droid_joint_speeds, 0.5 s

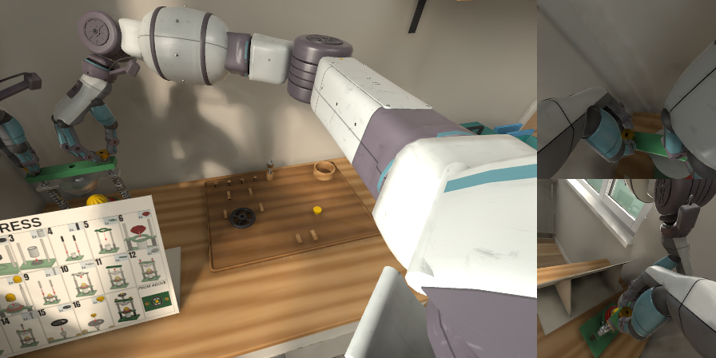R joints 115 47 -84 82 116 -70 -49, 799 -197 301, 0 0 -100, 16 99 0, 19, tips 22 38 153, 33 77 153, 9 80 154. L joints 127 17 -100 80 67 -70 70, 886 -73 302, 0 0 -100, -100 -1 0, 20, tips 22 -35 153, 34 -75 154, 9 -76 154. Torso joints 454. Base. Head -52 42. Camera 182 -67 639, 46 -59 -66, -79 -62 0

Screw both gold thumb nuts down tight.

[0.25, 0.18, -0.34, 0.52, -0.90, 0.50, 1.90, 0.96, 0.000, 0.005, -0.001, -0.002, -0.003, -0.001, -0.001, -0.003, 0.000, -0.14, 0.14, 0.19, -0.18, 0.72, 0.51, -1.85, 0.96, 0.000, -0.004, 0.000, 0.000, 0.000, 0.000, 0.000, 0.000, 0.000, 0.000, 0.000, 0.000, 0.000, 0.00, 0.00]
